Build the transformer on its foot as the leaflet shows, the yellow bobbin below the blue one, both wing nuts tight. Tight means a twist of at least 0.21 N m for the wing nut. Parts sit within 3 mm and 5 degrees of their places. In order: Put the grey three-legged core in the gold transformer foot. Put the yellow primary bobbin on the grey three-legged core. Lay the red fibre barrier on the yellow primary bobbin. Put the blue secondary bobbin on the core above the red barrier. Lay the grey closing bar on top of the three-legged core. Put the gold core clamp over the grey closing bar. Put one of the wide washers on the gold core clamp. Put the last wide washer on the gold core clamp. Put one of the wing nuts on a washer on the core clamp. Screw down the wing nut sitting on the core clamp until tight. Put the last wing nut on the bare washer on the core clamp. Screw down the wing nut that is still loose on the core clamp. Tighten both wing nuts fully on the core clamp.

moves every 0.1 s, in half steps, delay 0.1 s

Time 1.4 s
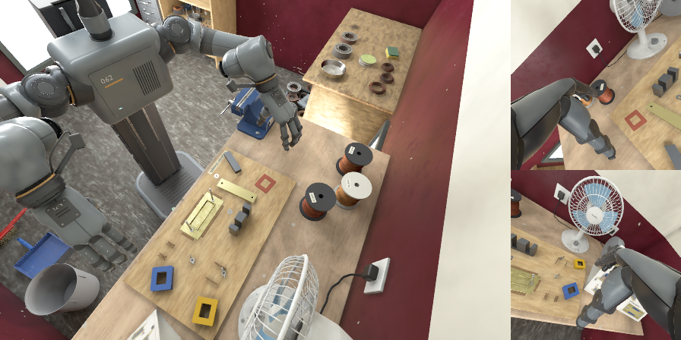C559 R431626287500600501573500431096t517487622i529606624m506607625r482607621e327607316 L520639366500600501427499569096t517513622i529394623m506393625r482393621e507636461

hold
R500496500 L500496500
R500486500e500488500 L500488500e500488500
R500474500e500472500 L500474500e500474500
R500462502e500462500 L500462502e500462500
R500454502e502460499 L498454501e500458498
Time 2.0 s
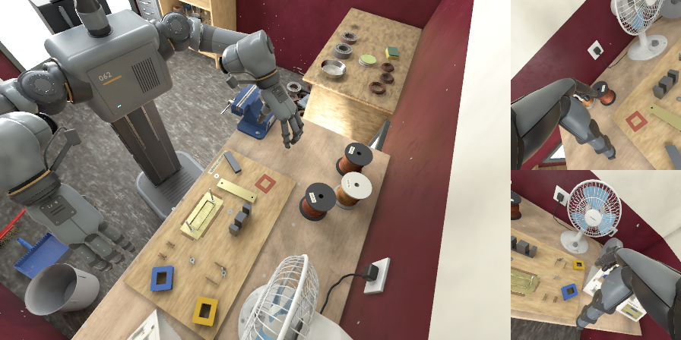C559 R431623287500600501573500431096t517487622i529606624m506607625r482607621e327605316 L520635365500600501427499569096t517513622i529394623m506393625r482393621e507633461

R500450502e502458499 L500450500e500454498
R500452500e500456500 L500452500e500454498
R500458500e500456500 L500456500e500456500
R500456500e500458500 L500456500e500458500
R500456500e500460500 L500456500e500458500
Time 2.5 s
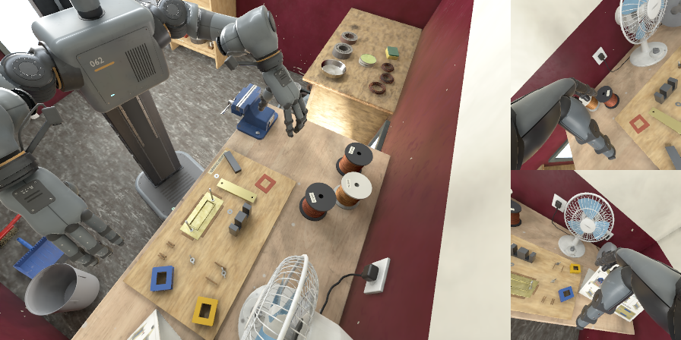C559 R431609287500600501573500431096t517487622i529606624m506607625r482607621e328593316 L520622366500600501427499569096t517513622i529394623m506393625r482393621e508621461

R500460500e500460500 L500460500e500460500
R500464500e498460500 L500462500e500460502
R500460500e498458500 L500460500e500458500
R500452500e500454500 L500454500e500456500
R500454502e500454500 L500456502e500456500
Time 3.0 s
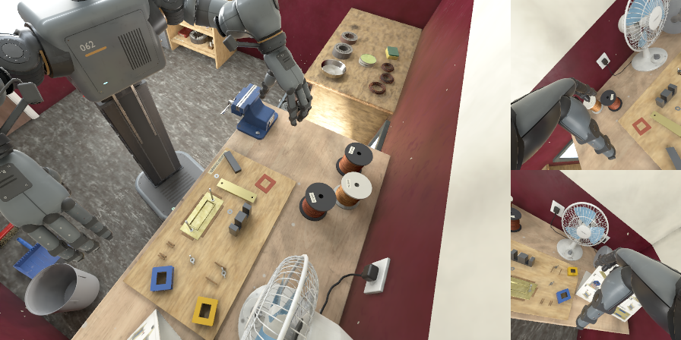C559 R431597287500600501573500431096t517487622i529606623m506607625r482607621e328582316 L520610365500600501427499569096t517513622i529394623m506393625r482393621e508609461

R500454502e500456500 L500454502e500456500
R500458500e500456502 L500458500e500456500
R500466500e498460501 L500466500e500462502
R498480500e495468503 L500480500e499474504
R500492500
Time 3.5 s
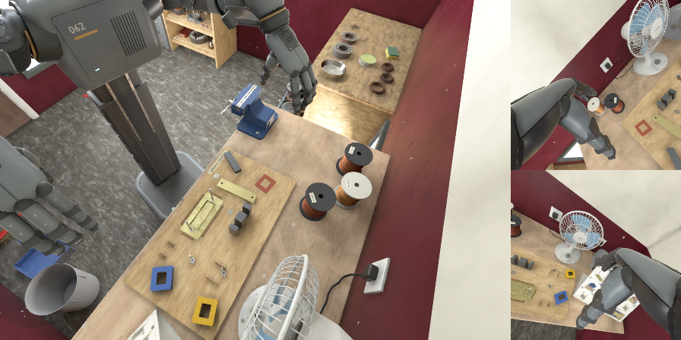C559 R431587287500600501573500431096t517487622i529606623m506607625r482607621e327570316 L520599366500600501427499569096t517513622i529394623m506393625r482393621e508598461

hold
hold
hold
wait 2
Rr500498500
Rr502475501
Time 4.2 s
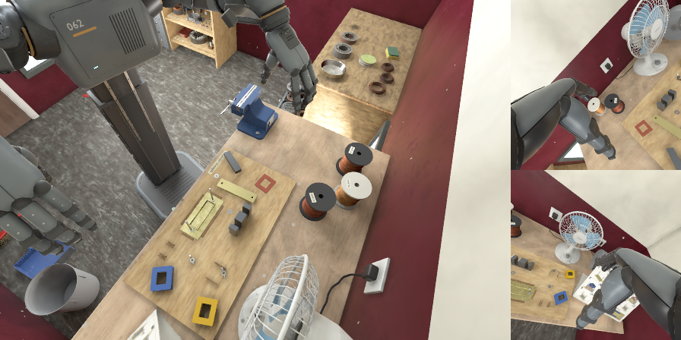C559 R431586287500600501573500431096t517487622i529606623m506607625r482607621e327568316 L520599366500600501427499569096t517513622i529394623m506393625r482393621e507596461

Rr505445485
Rr505440460
Rr502460446
Rr501485464
hold
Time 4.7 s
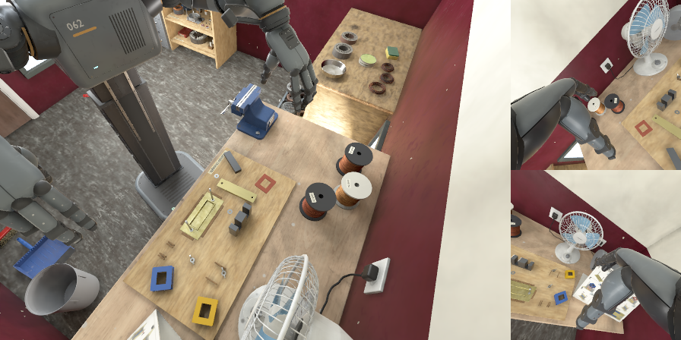C559 R431586287500600501573500431096t517487622i529606623m506607625r487540576e327568316 L520599366500600501427499569096t517513622i529394623m506393625r482393621e508596461

Rr500500495
R502502500t500503501i500497501m500497500r500501496
R507508504t500508502i499492501m500491500
R515520508500498500500t500512502i499489501m500488500
R530536512500496500500t500510501i499488500m500488500
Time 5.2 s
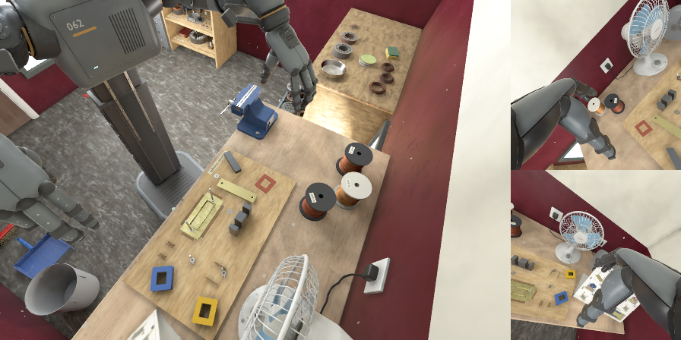C559 R432588287500600501573500431092t517492623i528600625m506601625r487540567e328568316 L520599366500600501427499569096t517513622i529394623m506393625r482393621e507596461

R545554518500496500500t500511500i499489500m500488500
R560572525500494500500t500510500i499488500m500488500
R569584530500494500500t500510500i499488500m500488500
R572590533500492500500t500510500i500496500m500495500
R573588531499492498500t500503500i500496500m500495500
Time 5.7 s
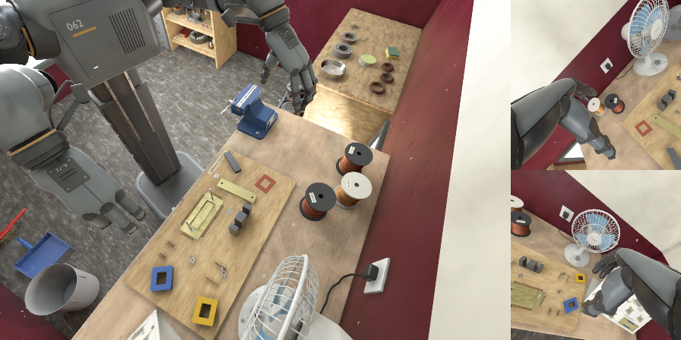C559 R446606294499600501576501435057t517508624i527581625m506582625r487540567e337578310 L520599366500600501427499569096t517513622i529394623m506393625r482393621e507596461

R572588533499492498500t500502500
R570588532500494500500t500502500
R570590532500494500500
R571590530499492498500t500503500i500498500m500498500e563548504
R573590531499492498500t500510499i500494499m500494499r500500497e562544508
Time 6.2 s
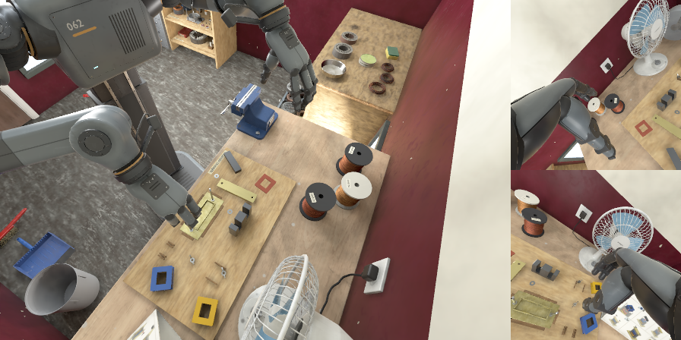C559 R466630302499600501581501441050t517513624i526579625m506579625r487540567e354594307 L520599366500600501427499569096t517513622i529394623m506393625r482393621e507596461

R571588530499492498500t500502500i500499500m500499500r500500499
R569590530500494498500t500499500i500502500m500502500r500500501
R569592530500494500500r500500502
R569588528498494500500
R563584526499494498500
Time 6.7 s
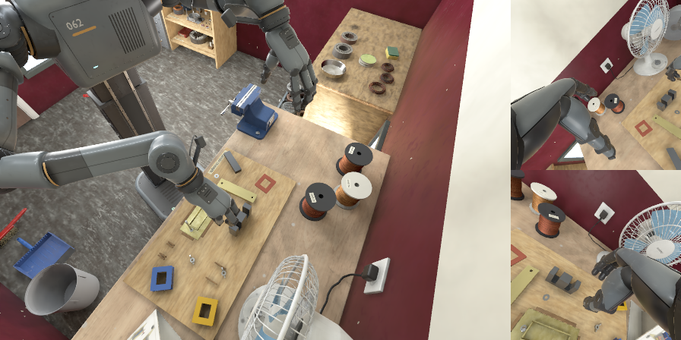C559 R485654311499600501584501446047t517515624i526579625m506579624r487540567e372607311 L520599366500600501427499569096t517513622i529394623m506393625r482393621e507596461

R552574522500494498500
R537558516
R521540507499498498500
R508526502
R502512499
